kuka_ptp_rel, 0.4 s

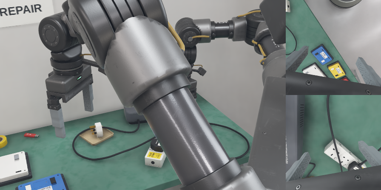R joints 126 75 -128 103 -80 12 56, 424 -536 114, 5 9 -99, -87 49 0, 110. L joints 142 -15 -134 74 -41 63 -173, 526 -42 330, 0 0 -100, 0 100 0, 110. Torso joints 630. Camera 119 514 735, 35 -82 -46, -93 -38 -3

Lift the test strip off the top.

R: PTP_REL {A1 -3.00, A2 0.35, A3 -0.31, A4 -0.07, A5 2.89, A6 -1.48, A7 -0.18}
R: GRIP(70.0)
L: PTP_REL {A1 -0.06, A2 -0.12, A3 -0.08, A4 -0.18, A5 0.01, A6 0.11, A7 -0.03}
